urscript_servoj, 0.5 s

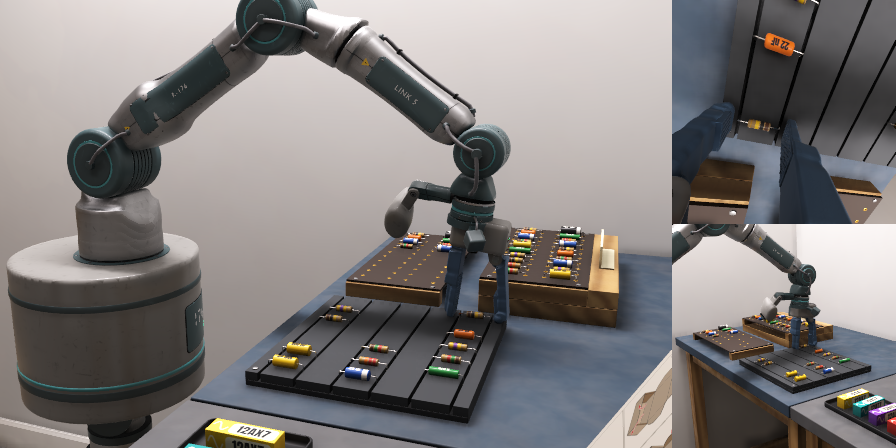R joints 23 49 77 0 61 -90, 611 -247 14, -11 5 -99, -91 39 12, 60. Torso joints 161. Camera 392 -1283 394, 3 97 -23, 100 -3 -1
servoj([0.4024, 0.8590, 1.3439, -0.0002, 1.0591, -1.5709])
rq_move(85)
set_torso([0.161])

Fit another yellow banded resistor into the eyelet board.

servoj([0.4013, 0.8647, 1.3366, -0.0030, 1.0681, -1.5681])
rq_move(114)
